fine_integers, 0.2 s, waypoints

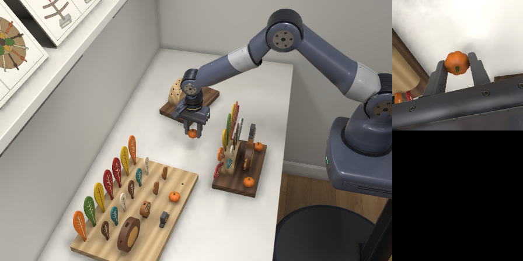R 639 17 100, 0 0 -100, 98 -19 1, 36. Base. Camera 374 1053 1096, 17 -71 -68, -97 -23 0
63862,1703,10041,24167,19973,12,3640,0,0,0

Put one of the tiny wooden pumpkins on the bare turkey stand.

64255,-8845,10087,24551,19518,-105,12,9,-1,6
